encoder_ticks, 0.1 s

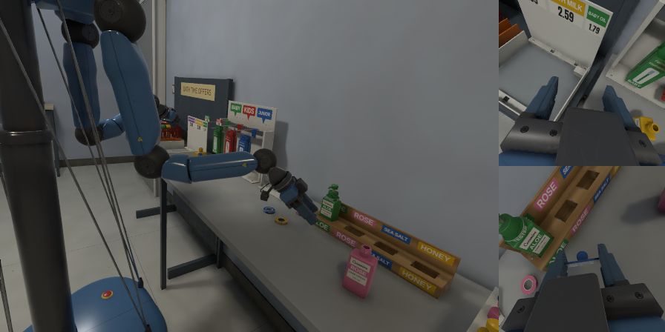R joints 39 5 96 -10 -54 22, 494 -584 82, 49 -56 -66, -82 -56 -12, 51. L joints 15 -6 127 0 -66 0, 538 339 200, 79 21 -57, 26 -97 0, 74. Torso joints 718. Base. Camera -146 -933 421, 68 68 -28, 73 -68 10
2486,2109,3140,1937,1435,2303,51,2218,1983,3489,2046,1298,2049,74,718,0,0,2048

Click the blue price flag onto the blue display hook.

2460,2061,3241,2017,1412,2239,41,2218,1983,3489,2046,1298,2049,74,718,0,0,2048
